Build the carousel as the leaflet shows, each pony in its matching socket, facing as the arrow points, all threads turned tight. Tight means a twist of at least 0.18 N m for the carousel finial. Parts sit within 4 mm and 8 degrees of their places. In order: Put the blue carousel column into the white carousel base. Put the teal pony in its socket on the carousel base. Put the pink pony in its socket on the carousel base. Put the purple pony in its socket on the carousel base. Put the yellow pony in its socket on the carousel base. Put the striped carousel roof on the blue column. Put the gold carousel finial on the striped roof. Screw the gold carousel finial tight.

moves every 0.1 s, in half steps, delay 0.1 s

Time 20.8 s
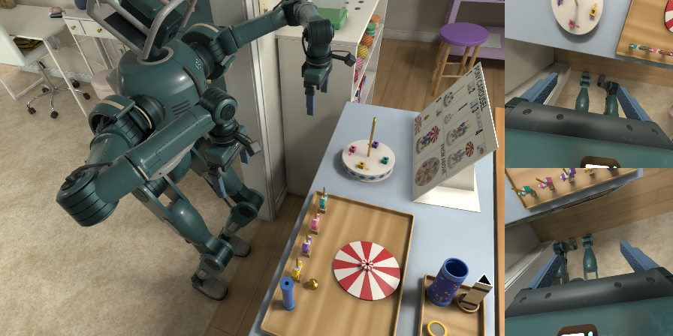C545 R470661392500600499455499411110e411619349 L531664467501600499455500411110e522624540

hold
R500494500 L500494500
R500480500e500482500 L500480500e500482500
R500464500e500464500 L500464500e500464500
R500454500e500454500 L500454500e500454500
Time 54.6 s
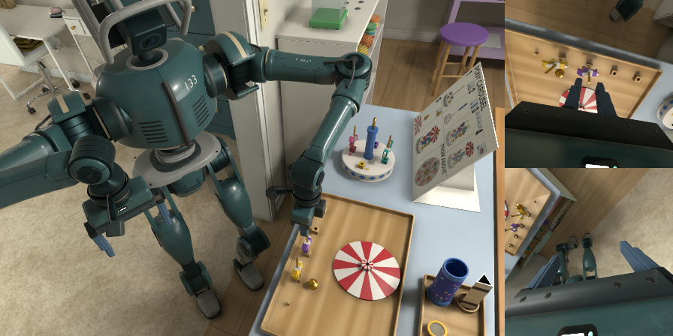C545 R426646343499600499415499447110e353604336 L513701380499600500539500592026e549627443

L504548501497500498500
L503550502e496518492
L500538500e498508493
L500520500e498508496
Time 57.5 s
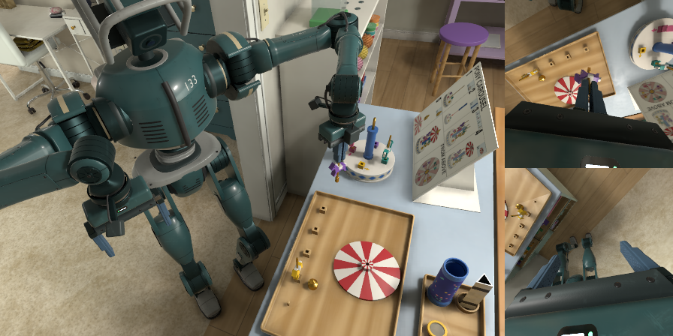C545 R426646343499600499415499447110e353604336 L544670422500600498591501541004e547623497

L565470590501546498500
L565470590503548500500
L564470587503548500500
L564470587500546500500e467524543
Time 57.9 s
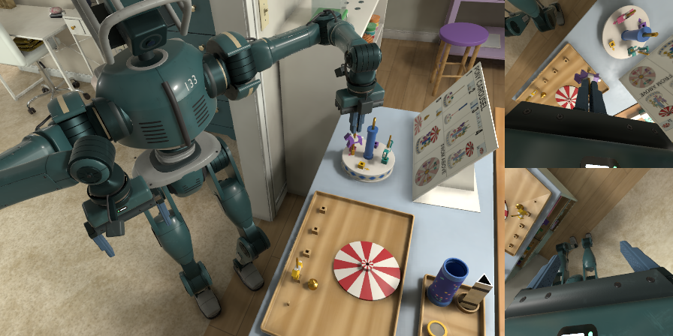C545 R426646343499600499415499447110e353604336 L558663441500600499600500506004e539628512

L565470590500546500500e471524538
L565470590501546498500e477520527
L565472590503546500500e480508523
L566480588503548500500e482490524
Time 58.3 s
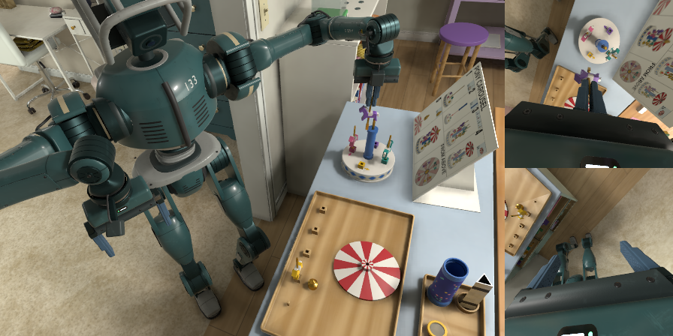C545 R426645343499600499415499447110e353604336 L571657460500600498596500473004e534632519

L564498587501546498500e477482527
L556534575501538498500e475480529
L542570557501530498500
L524598534501518498500
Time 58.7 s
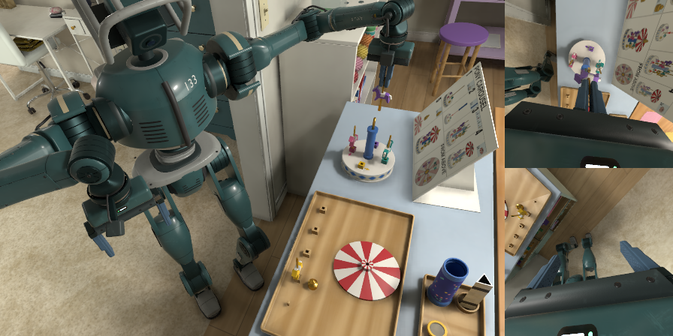C545 R426646343499600499415499447110e353604336 L583663476499600499584500446004e529628524

L510608513
L502614504e491504506
L500610500e500504500
L500588500e502502497
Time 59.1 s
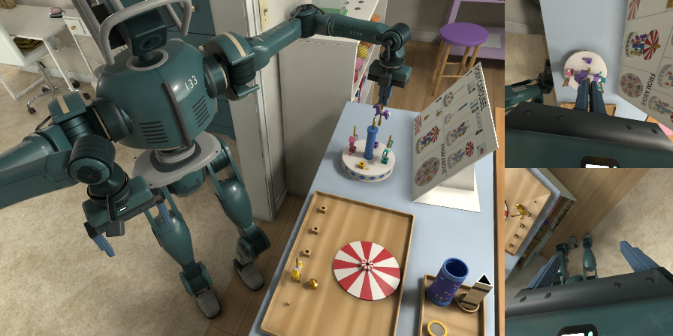C545 R426646343499600499415499447110e353604336 L584687478500600499583500444004e527628526

L500564500500502500500e502502497
L500534500
hold
hold
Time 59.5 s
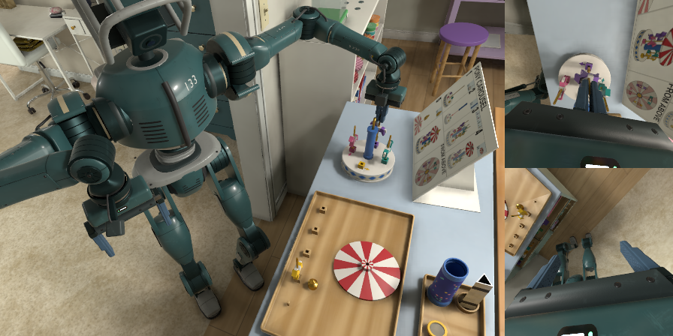C545 R426646343499600499415499447110e353604336 L584696478500600499582500443004e527629525

hold
hold
L499506502500498500500
L499512502
L499516502498498499500
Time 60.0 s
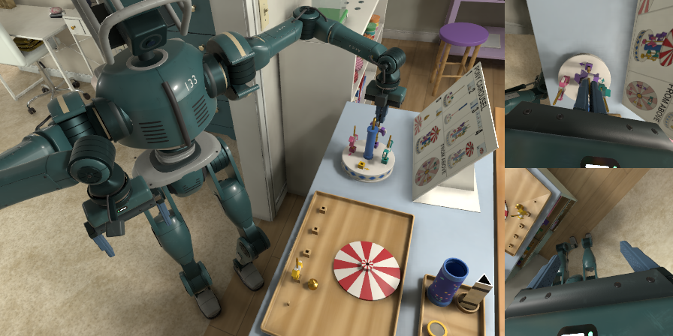C545 R426646343499600499415499447110e353604336 L584697478500600499583499444004e527629526

L500514500
L500514500
L500514500
L500514500
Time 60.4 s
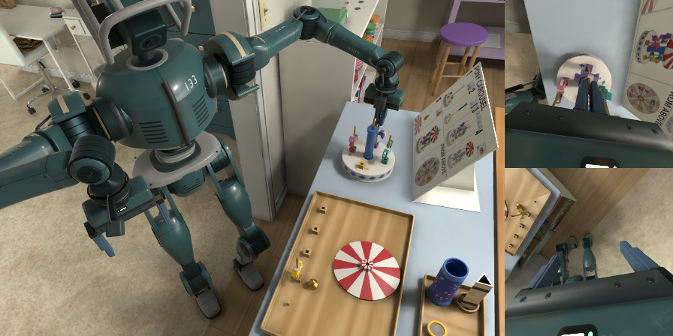C545 R426646343499600499415499447110e353604336 L584700478500600498583499444004e527628525

L500514500
hold
L498504499
hold
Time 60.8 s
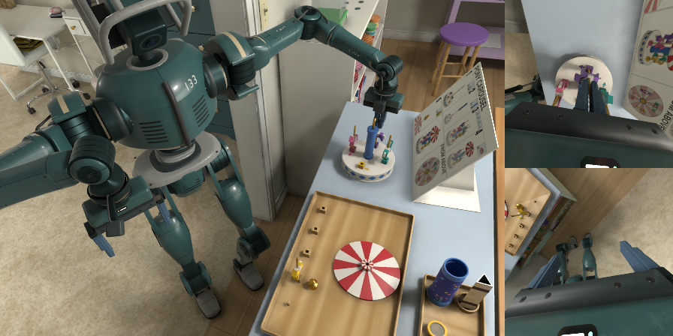C545 R426646343499600499415499447110e353604336 L584702478500600498583499444004e528628525

L500500500
L500500500500500500522
hold
hold
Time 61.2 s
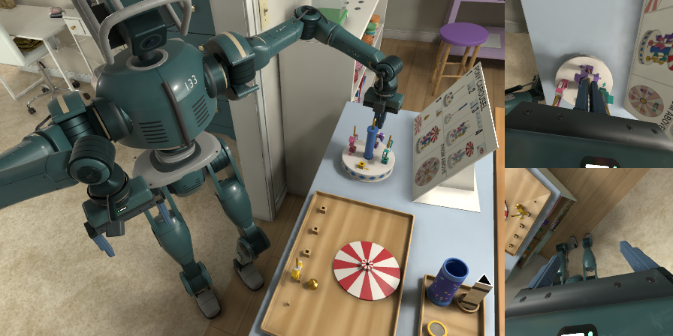C545 R426646343499600499415499447110e353604336 L584702478501600498583499444012e528628525

hold
hold
hold
hold
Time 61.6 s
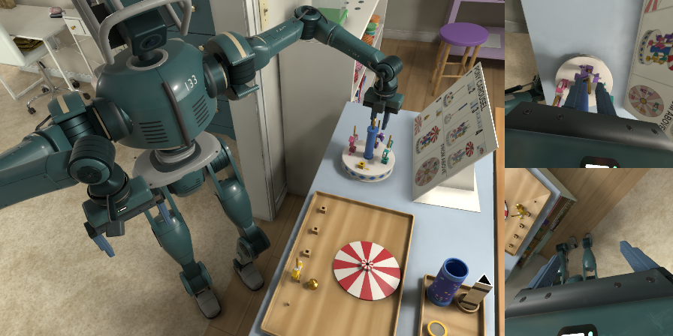C545 R426646343499600499415499447110e353604336 L584702478501600499583499444026e528628525

L500470500
L500438497
L494414491500504500500
L487404477500508503500e500504500
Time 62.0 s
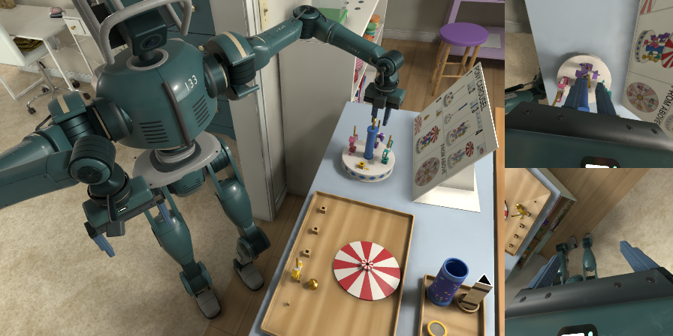C545 R426646343499600499415499447110e353604336 L584694478501600498583498444026e526628526

L469416451502516501500e508506493
L453442426500524500500e515502487
L442476411500530500500e523496480
L438502407502532501500e529496472
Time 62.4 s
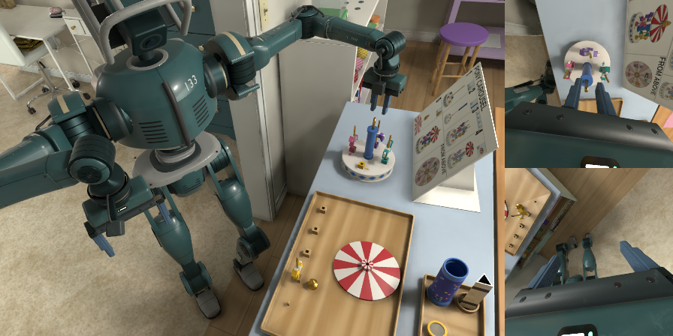C545 R426646343499600499415499447110e353604336 L576678466501600498574498433026e529628524

L437516404502532501500e535496464
L437520404499532502500e538496456
L436520406499532502500
L436518406499532502500
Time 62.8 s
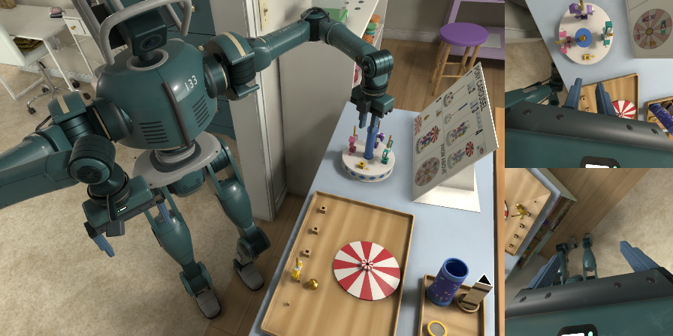C545 R426646343499600499415499447110e353604336 L561682443500600499553499415026e537627514

L436518406500532500500
L436520406500532500500
L438520407499532502500
L437518404499532502500
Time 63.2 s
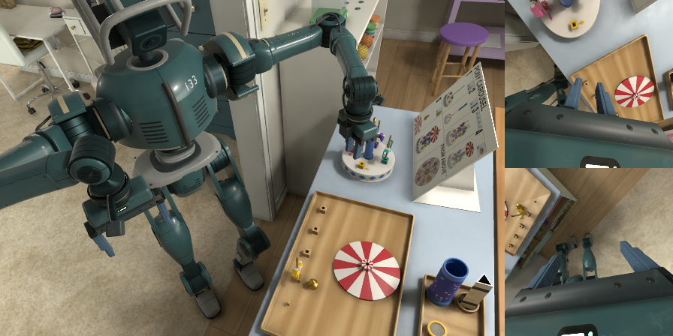C545 R426646343499600499415499447110e353604336 L547686423500600500532500405026e547627497

Re500500500 L437518404500532500500e533498397
L438518407500532500500e524498393
L439518405497532500500e515504391
L438520407499532502500e508504388
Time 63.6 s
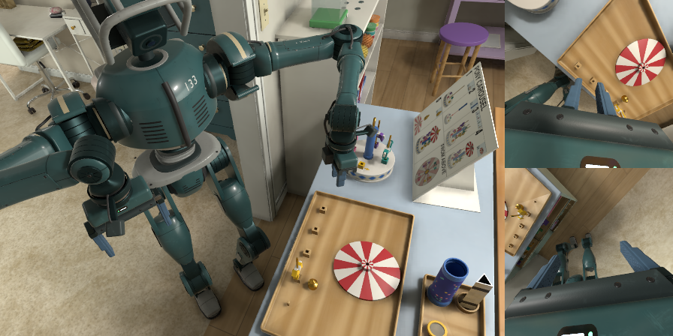C545 R426646343499600499415499447110e353604336 L533690402500600500508500400026e553627474

L436518406499532502500
L438518407498532499500
L438518407498532499500
L438518407499532502500
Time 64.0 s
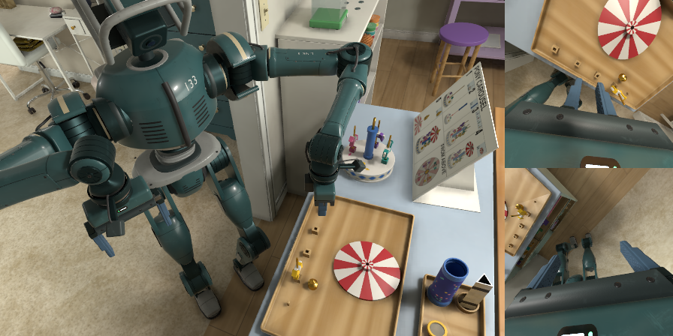C545 R426646343499600499415499447110e353604336 L519694382500600500484500401026e551629449

L437518404499532502500
L441520409498530499500
L455526433498524499500
L472528458499516502500
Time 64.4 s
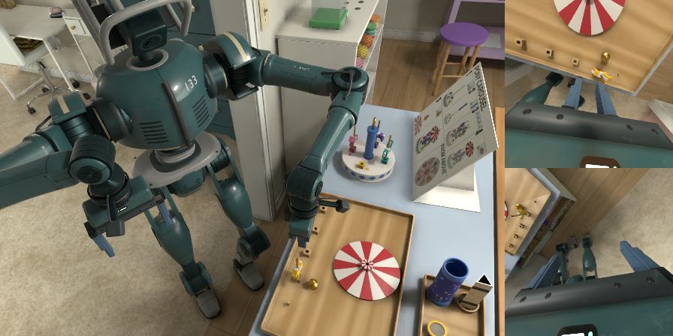C545 R426646343499600499415499447110e353604336 L508698365500600500464500407026e542633429

L489518481
L499506494
L501500498498500499500
L500500500
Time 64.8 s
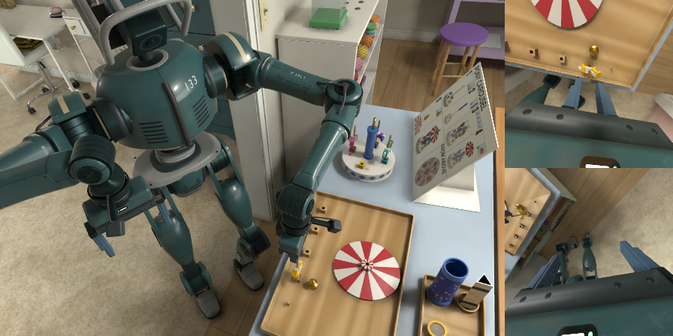C545 R426646343499600499415499447110e353604336 L506701361499600500460500408026e540634426

hold
hold
L503516500
L503532500498500499500
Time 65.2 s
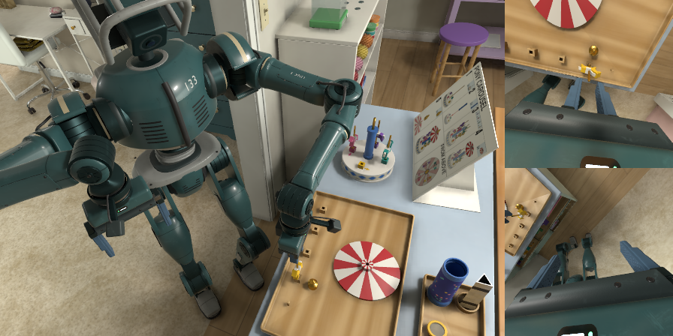C545 R426646343499600499415499447110e353604336 L505701361499600500460499408026e540635426

L500542500
L500540500
L500532500
L500522500
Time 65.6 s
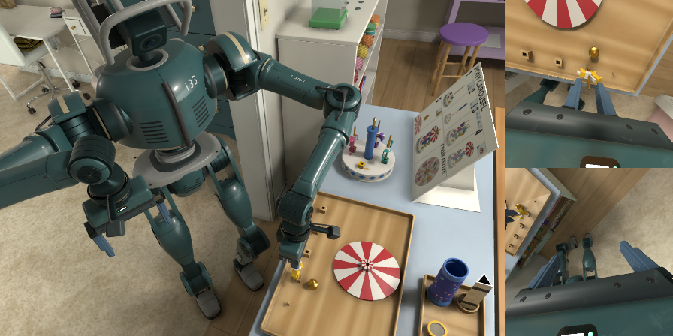C545 R426646343499600499415499447110e353604336 L506710361500600499460499408026e539639426

L500512500
hold
hold
L500500500500500500474
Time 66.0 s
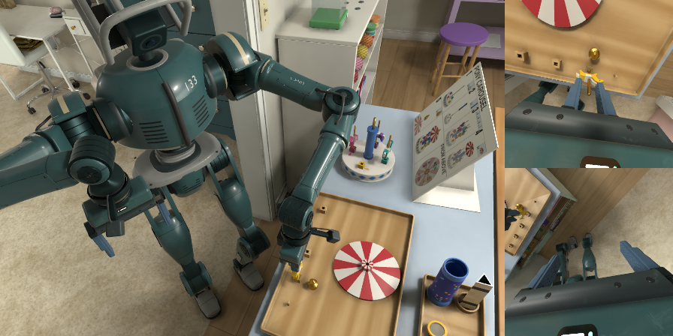C545 R426646343499600499415499447110e353604336 L506712361500600499460499408026e539639426

hold
hold
hold
hold
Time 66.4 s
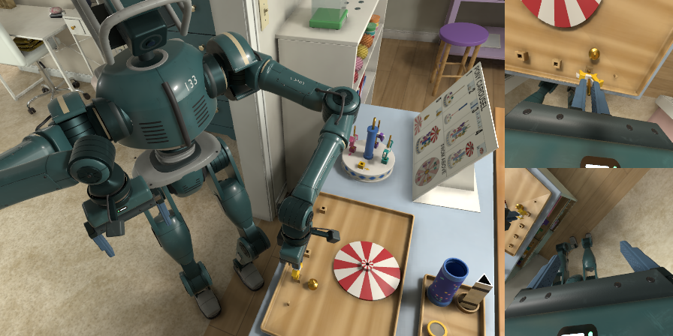C545 R426646343499600499415499447110e353604336 L506712361500600499460499408005e539639426

hold
hold
hold
L500478500
L504458505500498500500
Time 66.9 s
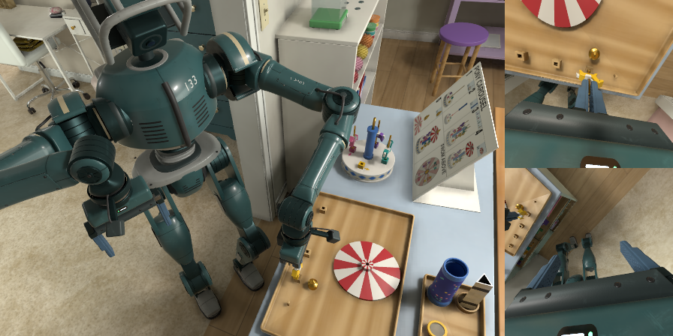C545 R426646343499600499415499447110e353604336 L506709361500600499460499408004e539639426

L519452527500488500500
L536458555502476501500e534470554
L552470577502468501500
L559482593500462500500
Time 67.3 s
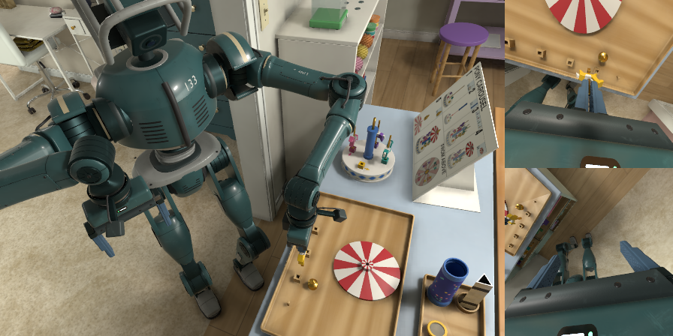C545 R426646343499600499415499447110e353604336 L514701374500600499478499403004e546633437

L561488597500460500500
L563488596502460501500
L563488596503460500500
L563488599503458500500
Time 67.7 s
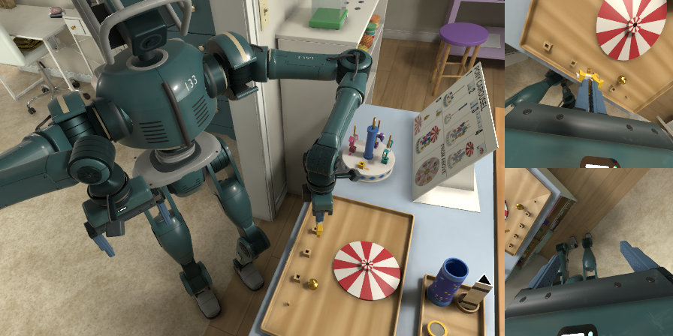C545 R426646343499600499415499447110e353604336 L528698395500600499508499400004e553631462

L563488599500458500500
L564488597500460500500
L563490596502460501500
L563490596502460501500
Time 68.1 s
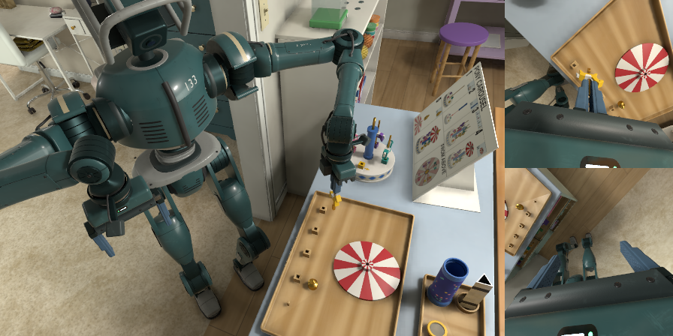C545 R426646343499600499415499447110e353604336 L540696413500600499535499406004e551629487

L563488596500460500500
L563488596501460498500
L564488597503460500500
L563488596502460501500
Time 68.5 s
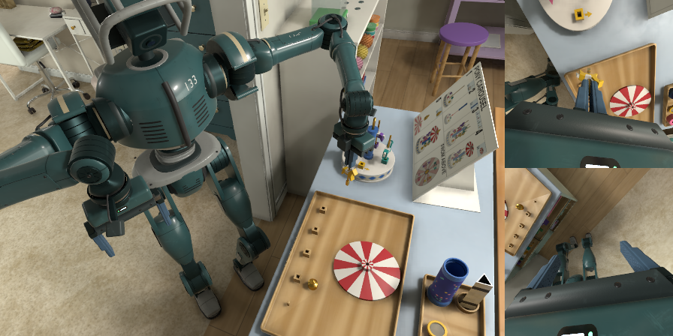C545 R426646343499600499415499447110e353604336 L554694434500600499561499421004e542627508

Re500500500 L563488596500460500500e452500569
L558492592501462498500
L542508567501472498500
L525526539500484500500
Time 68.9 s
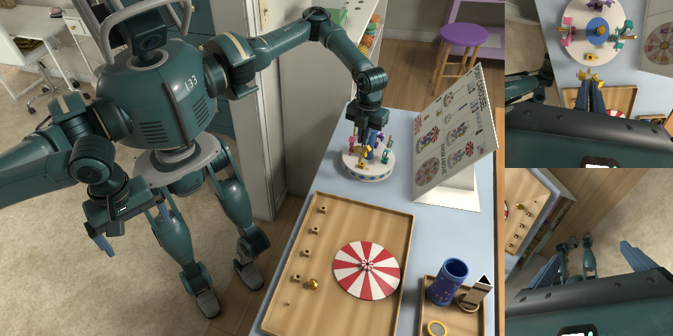C545 R426646343499600499415499447110e353604336 L566694453500600499581499441004e533627520

L511522516
L505508504500498500500
L500500500
hold
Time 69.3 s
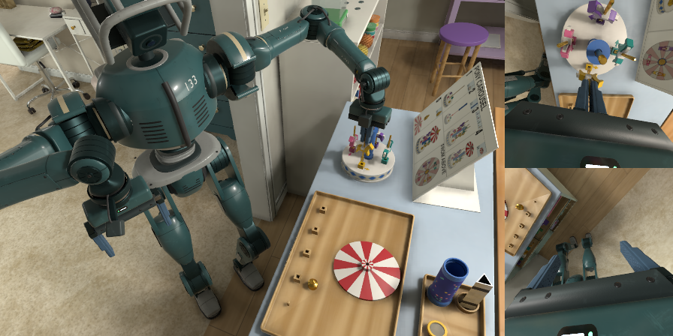C545 R426646343499600499415499447110e353604336 L567696455500600499582499442004e533627520

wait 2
L500508500501500498500
L501514498
L500516497501500498500
L500514500
